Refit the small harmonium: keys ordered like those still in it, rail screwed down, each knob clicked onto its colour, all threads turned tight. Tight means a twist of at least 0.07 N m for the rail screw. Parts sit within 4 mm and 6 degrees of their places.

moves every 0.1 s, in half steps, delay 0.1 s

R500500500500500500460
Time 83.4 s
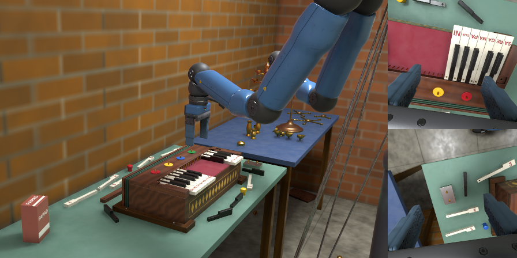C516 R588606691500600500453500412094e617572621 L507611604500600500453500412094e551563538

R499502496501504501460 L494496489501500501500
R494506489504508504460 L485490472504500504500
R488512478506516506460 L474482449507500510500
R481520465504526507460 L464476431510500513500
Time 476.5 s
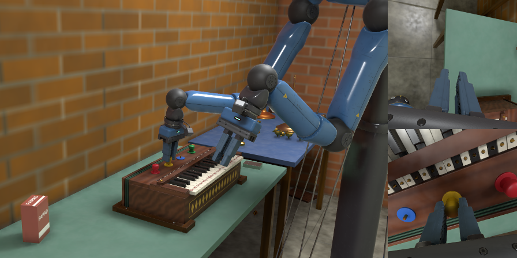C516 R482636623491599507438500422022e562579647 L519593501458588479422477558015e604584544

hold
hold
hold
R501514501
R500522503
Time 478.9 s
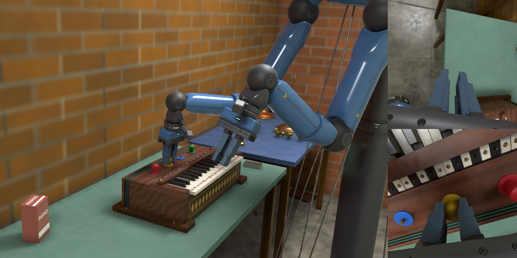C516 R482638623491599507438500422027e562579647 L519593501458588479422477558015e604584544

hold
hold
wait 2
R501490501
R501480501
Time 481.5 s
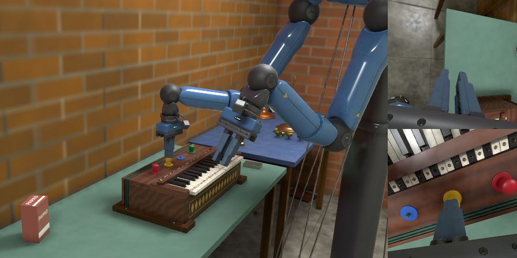C516 R482632623500600500438500422000e558577648 L519592501458588479422477558015e604584544

R500512500
R500520500
R500526500
R501534501
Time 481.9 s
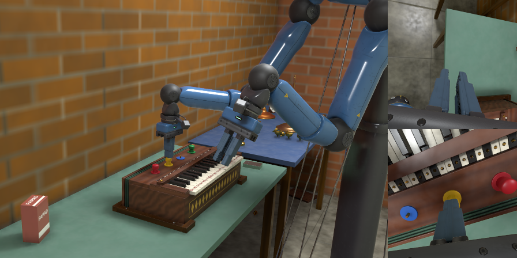C516 R482632623500600500438500422000e558577648 L520592501458588479422477558015e604583544

R501536501
hold
hold
R501540501
R501546501
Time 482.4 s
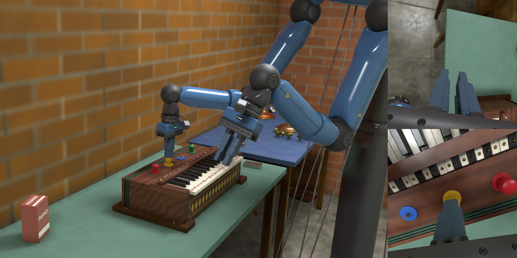C516 R482632623499600500438500422000e558577648 L520592501458588479422476558015e604584544

hold
hold
hold
R500522500
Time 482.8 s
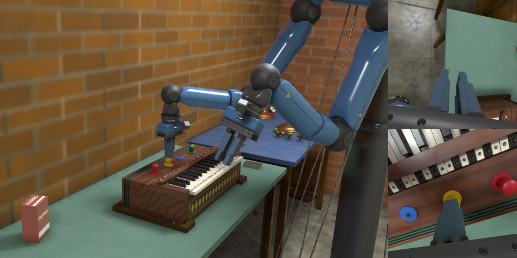C516 R482633623499600500438499422000e557576647 L521592501458588479422476558015e604584544

R500502500
R500484500
R500472500
R503476500
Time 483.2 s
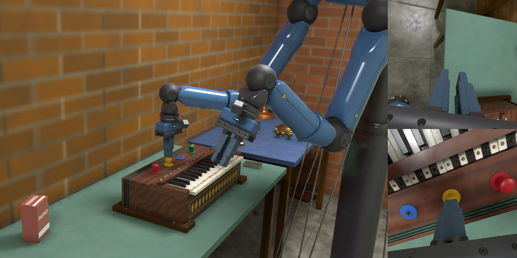C516 R482632622501600500438501422000e558577648 L519593501458588479422477558015e604584544

hold
hold
hold
hold
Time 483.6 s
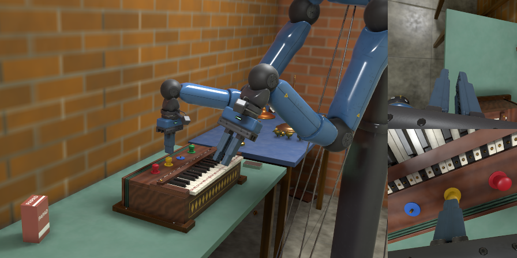C516 R482628623500600500438500422000e558577648 L520592501458588479422477558015e604584544

hold
R500502500
hold
hold
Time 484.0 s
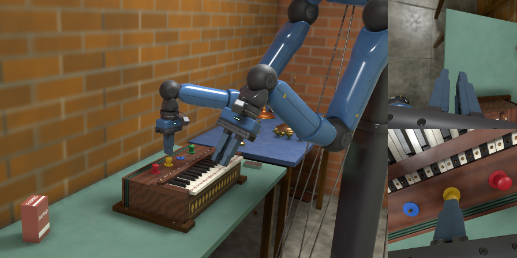C516 R482629623500600500438500422000e558577648 L519593501458588479422477558015e604584544

hold
hold
R500494503
R503486508500496500500
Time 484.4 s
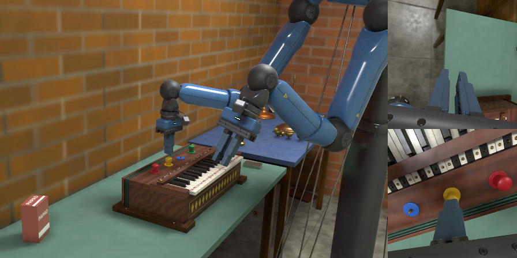C516 R482629623500600500438500422000e558577648 L519592501458588479422477558015e604584544

R510484521499488501500
R516486535499480501538
R520492548499472501500
R525500558499466501500
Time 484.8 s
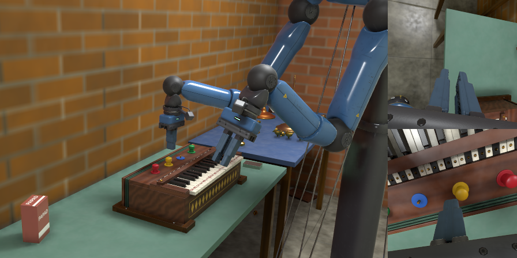C516 R485626628499600499447499415000e560578650 L519593501458588479422477558015e604584544

R526504562499464501500
R526504562499464501500
R526504562500464503500
R526504562499464504500
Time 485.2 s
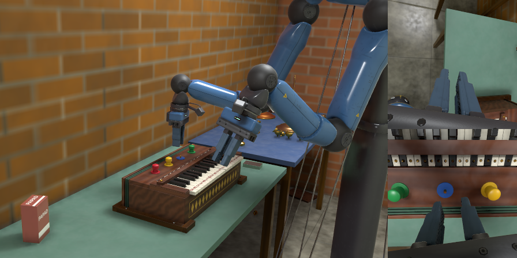C516 R490626640499600497469497405029e568583656 L519593501458588479422477558015e604584544

R526502562500464503500
R526502562500464503500
R528504560500464503500
R528504560500464503500
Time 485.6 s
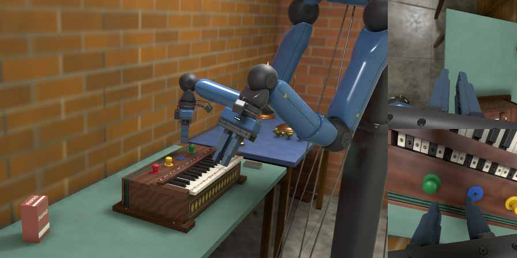C516 R496627656496600495501495400038e576586661 L519593501458588479422477558015e604584544

R526504562500464503500
R526504562500464503500
R526504562500462503500
R526506562500462503500
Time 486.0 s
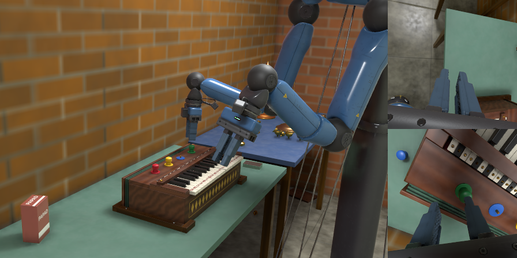C516 R503628670495600494529495404038e582587664 L519593501458588479422477558015e604584544

R526512562501464504500
R526516562501464504500
R526518562500464506500
R526520559500464506500
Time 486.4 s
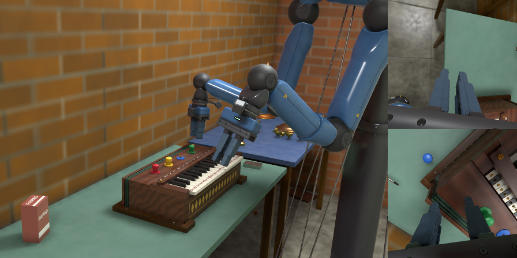C516 R508631683494599492555497416038e587588666 L519593501458588479422477558015e604584544

R525530555501466504500
R521544551501470504500
R516564541503478503500
R512578528501484501500
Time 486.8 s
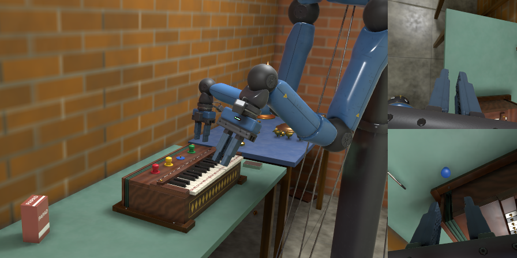C516 R514639695492599490573499432038e590589667 L519592501458588479422477558015e604584544

R510574518501488501500
R506558511501492501500
R503538506
R500518503
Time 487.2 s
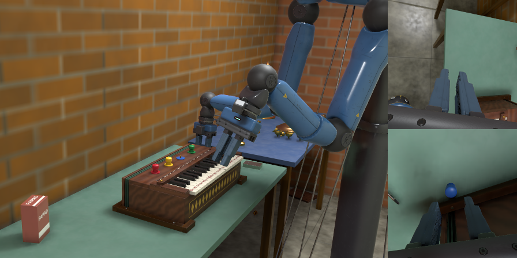C516 R515654699493599490579499438038e591589668 L519593501458588479422477558015e604584544

R500506500
hold
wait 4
R503498500
hold
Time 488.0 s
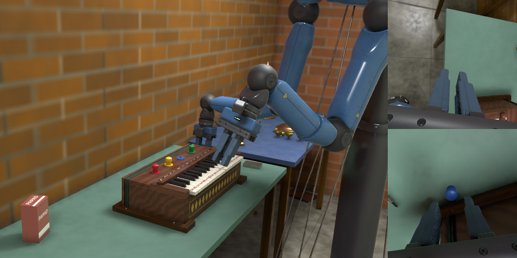C516 R515656699493599490578500438038e591589668 L519593501458588479422477558015e604584544

hold
hold
R500510500
R499524501
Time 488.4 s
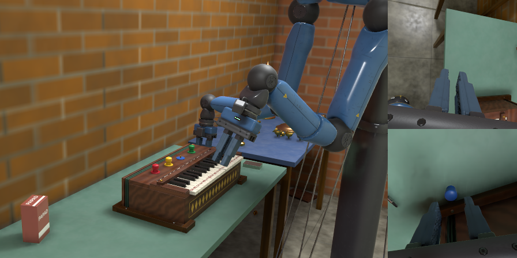C516 R516656699492599490578500438038e591589668 L519593501458588479422477558015e604584544

R499534501
R497538500
R497534500
R500526500
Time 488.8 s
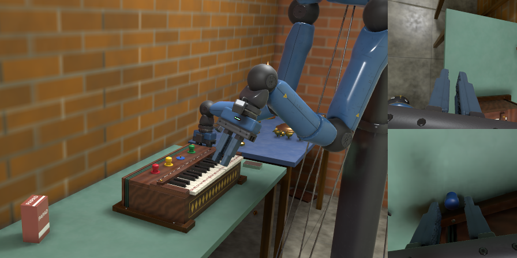C516 R515664699493599490578500438038e589588669 L519593501458588479422477558015e604584544

R500516500
R500510500
hold
R500500500500498500500
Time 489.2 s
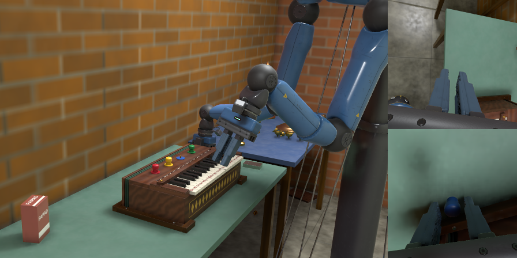C516 R515667699493599490578500438038e588588669 L519593501458588479422477558015e604584544

hold
hold
R503500500500500500462
hold
R500500500
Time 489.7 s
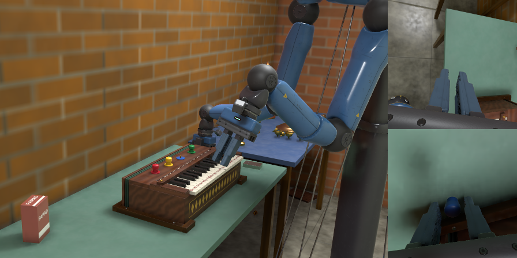C516 R515667699493599490579500439038e588588669 L519593501458588479422477558015e604584544

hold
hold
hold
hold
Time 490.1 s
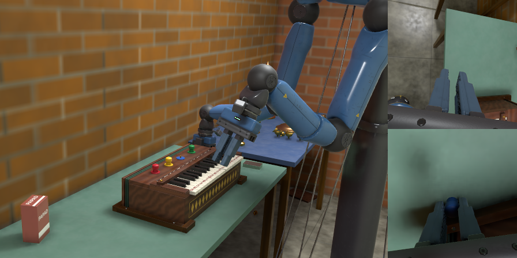C516 R515667699493599490579500439022e588588669 L519593501458588479422477558015e604584544

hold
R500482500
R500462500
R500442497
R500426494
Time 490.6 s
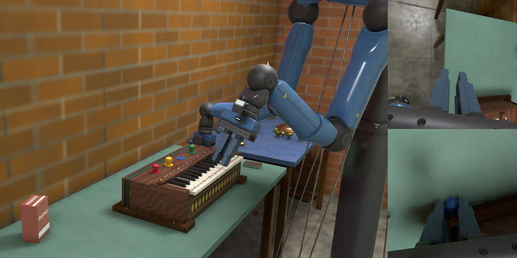C516 R515663699492599490579500439023e589588669 L519593501458588479422477558015e604584544

R497416492
R494410486
R491408477500498500500
R490412470
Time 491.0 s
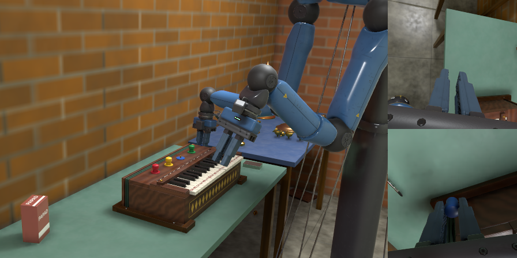C516 R515648698492599491579500439022e591589668 L519593501458588479422477558015e604584544

R482428455499496499500
R475446440499494499500
R471462424500492500500
R468474413499492501500
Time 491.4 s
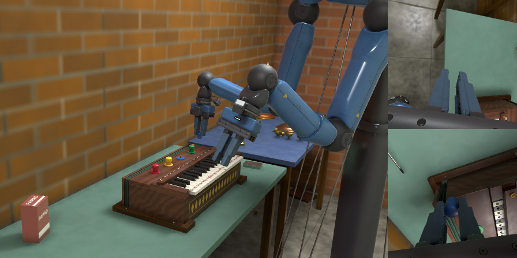C516 R511629687493599491581500441022e588588667 L519592501458588479422477558015e604584544

R465482410497492500500
R463488409499492499500
R465496407500492500500
R466502409499492501500
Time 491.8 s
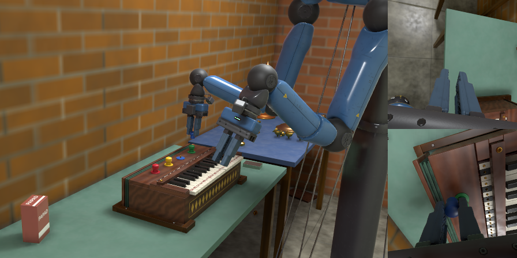C516 R503624668494599490584500446022e583587664 L519593501458588479422477558015e604584544

R468510413499494501500
R468516418499494501500
R475520437
R482520458497496500500
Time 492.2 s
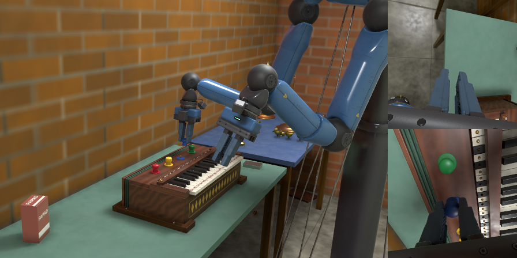C516 R495626648494599490587500451022e577586660 L519593501458588479422477558015e604584544

R493516479
R497510494
hold
R501500501
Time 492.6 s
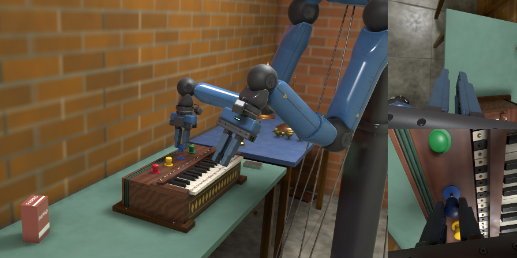C516 R493630642494599489588500452022e575585659 L519593501458588479422477558015e604584544

hold
hold
R500508500503500500500
R500518500
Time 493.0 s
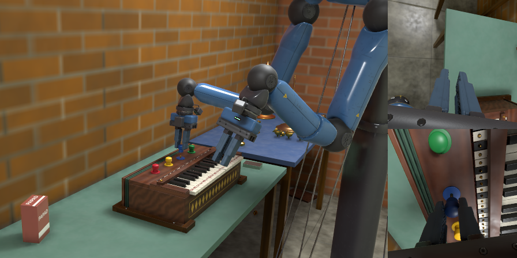C516 R493630642494599489588500452022e575585659 L519593501458588479422477558015e604584544

R500518500
R500514500
R500512500
R500510500
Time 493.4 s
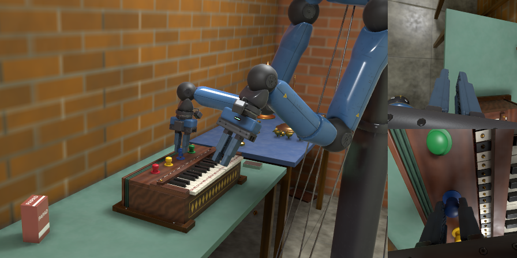C516 R493634642494599490588500452022e575585659 L519593501458588479422477558015e604584544

R500510500
R500510500
hold
hold
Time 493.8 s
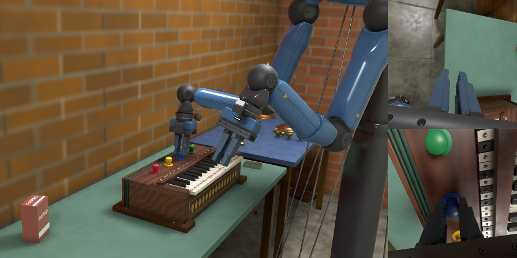C516 R493636642494599490588500452022e575585659 L519592501458588479422477558015e604584544

R501512499
R501520499
R501528499
R501534499
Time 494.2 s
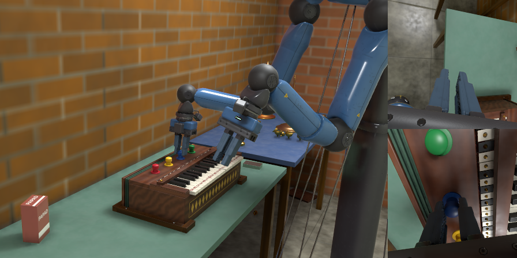C516 R493636642493599490588501452022e575585659 L520592501458588479422477558015e604583544

R501532499
hold
hold
R503522500
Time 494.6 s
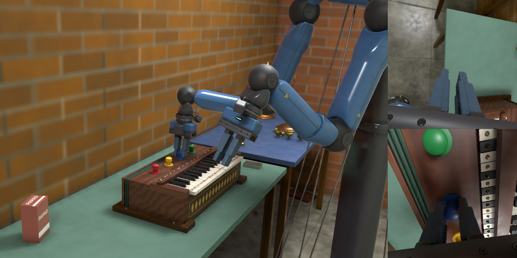C516 R492638642493599490588501452022e575585659 L520592501458588479422477558015e604584544

R503520500
R501512501
R501504501
R500500500
R501496499
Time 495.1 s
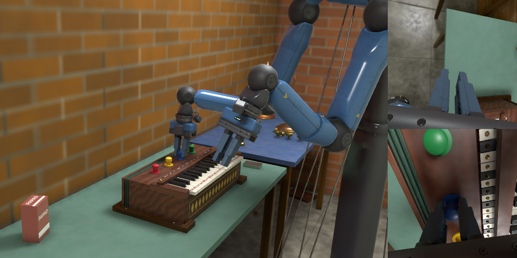C516 R492638642494599490588500452022e575586659 L519593501458588479422477558015e604584544

hold
hold
hold
hold
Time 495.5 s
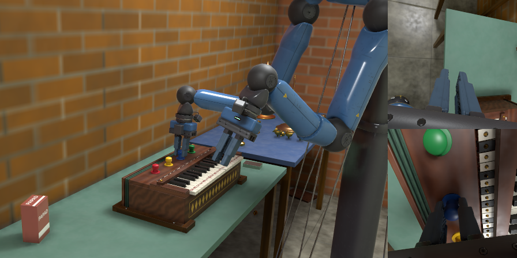C516 R493637642494599490588500452022e575585659 L519592501458588479422477558015e604584544

R500500500500500500510
R500500500500500500508
hold
hold
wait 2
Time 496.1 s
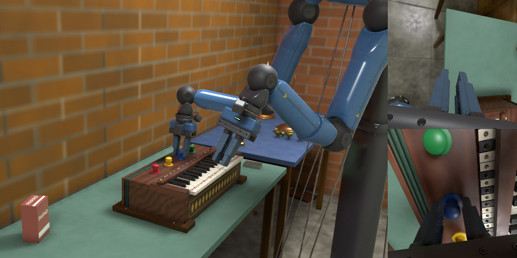C516 R493637642494599490588500452030e575585659 L519592501458588479422477558015e604584544

hold
hold
R500490500
R501480501
R500470500501500499500
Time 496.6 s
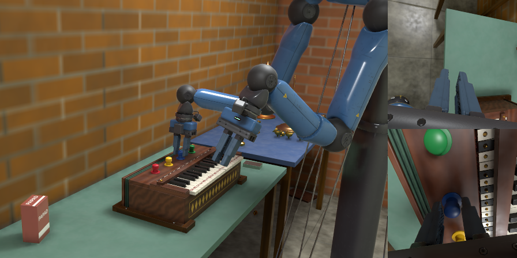C516 R493637642494599490588500452030e575585659 L519593501458588479422477558015e604584544

R500466500503500497470
R500466500507500496500
R501472501513500493500
R501482501513500493500
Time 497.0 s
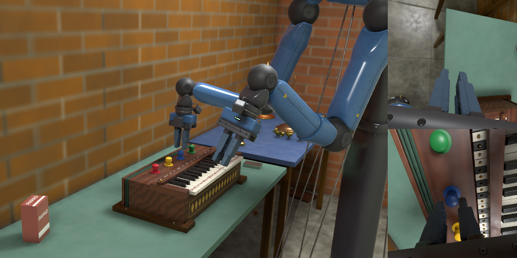C516 R493629642497600494588500452015e573585658 L519592501458588479422477558015e604584544

R501492501510500496500
hold
R501502501
hold
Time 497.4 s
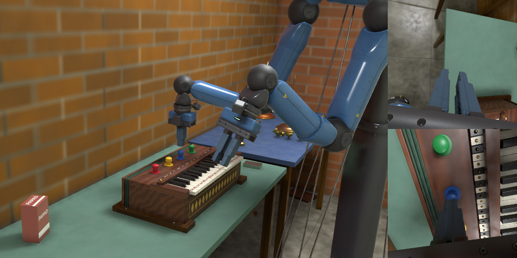C516 R493627642500600500588500452000e570584656 L519593501458588479422477558015e604584544

hold
hold
R499510499
R499518499501500499500
R500518500
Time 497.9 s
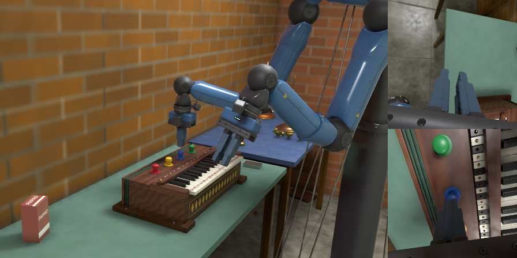C516 R493628642500600500588500452000e571584656 L519593501458588479422477558015e604584544

R500516500
R500512500
R500510500
hold
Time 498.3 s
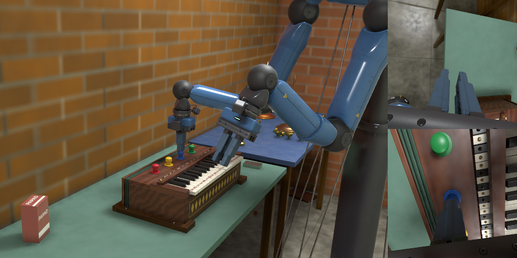C516 R493632642500600500588500452000e571584656 L519593501458588479422477558015e604584544

hold
R501504501499500499500
hold
hold
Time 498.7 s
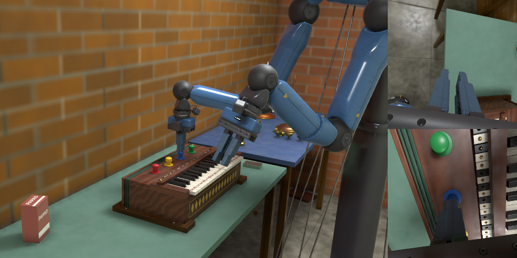C516 R493632642500600500588500452000e570584656 L519592501458588479422477558015e604584544

R501512501
R501520501
R503528500
R501534501
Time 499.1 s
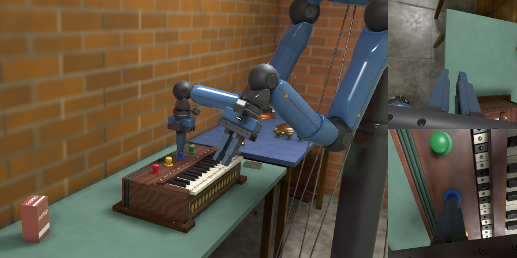C516 R493632642500600500588500452000e570584656 L520592501458588479422477558015e604583544

R501536501
hold
hold
hold
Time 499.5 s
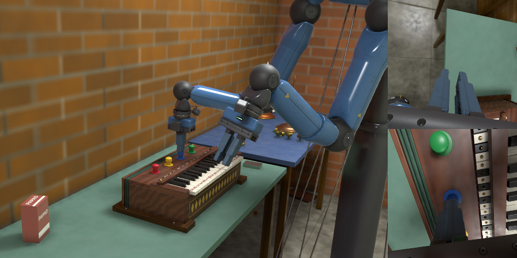C516 R492633642500600500588500452000e570583656 L520592501458588479422477558015e604583544

R501516501
R501500501
R501484501
R501472501
R503478500
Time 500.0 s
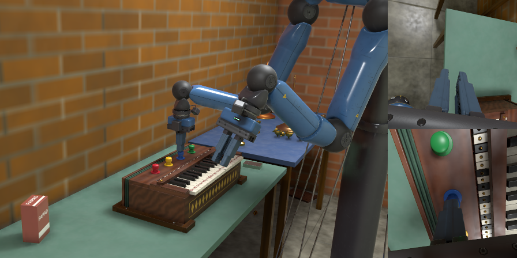C516 R492632642501600500588499452000e570584656 L519593501458588479422477558015e604584544

R504490499
hold
hold
hold
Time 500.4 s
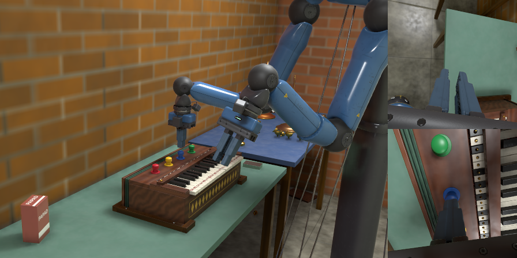C516 R493629642501600500588499452000e570584656 L520592501458588479422477558015e604584544

hold
hold
R500500500
hold
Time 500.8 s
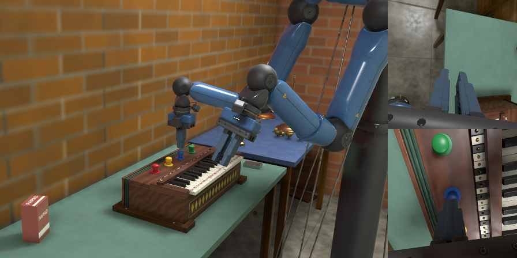C516 R493629642501600500588499452000e570584656 L519593501458588479422477558015e604584544

hold
hold
R499500501500500500536
hold
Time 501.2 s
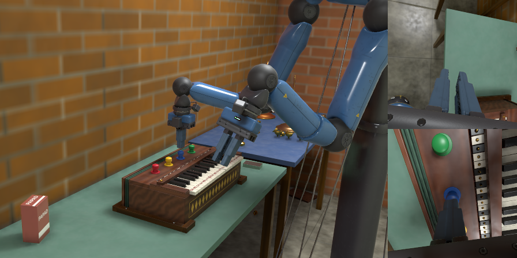C516 R492629642501600500588499452000e570583656 L519593501458588479422477558015e604584544

R501500501
hold
hold
hold
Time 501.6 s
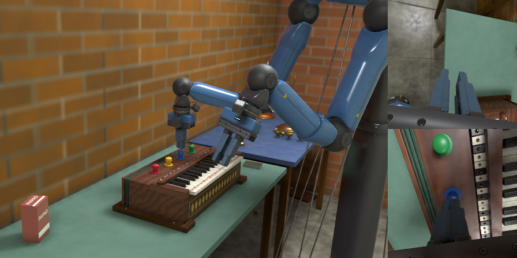C516 R493629642501600500588499452010e570583656 L519593501458588479422477558015e604584544

hold
hold
R500502500
R500512500
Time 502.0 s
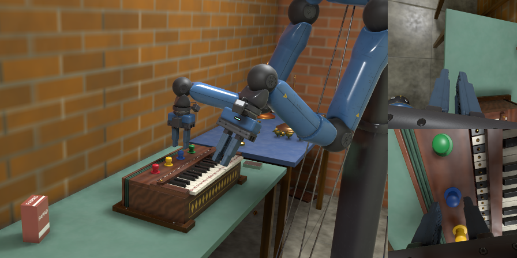C516 R492629642501600500588499452036e570583656 L519593501458588479422477558015e604584544

R500524500
R503528500501500501500
R501526501
R500518500
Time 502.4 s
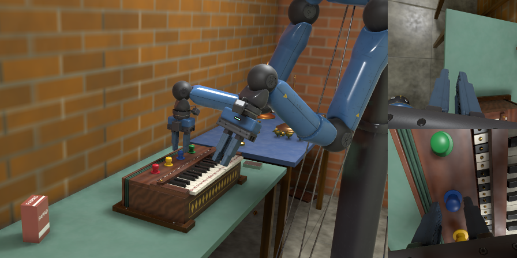C516 R493633642500600500588500452036e571584656 L519593501458588479422477558015e604584544

R500512500
hold
hold
R500498500499500501464
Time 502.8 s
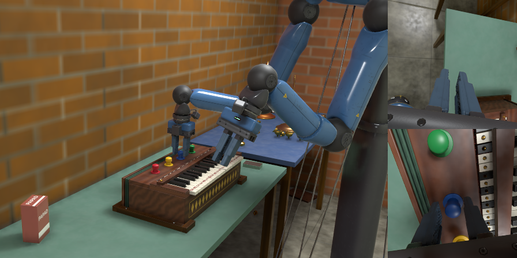C516 R492637642500600500588500452036e571584656 L519593501458588479422477558015e604584544

hold
R500500500500500500500
hold
hold
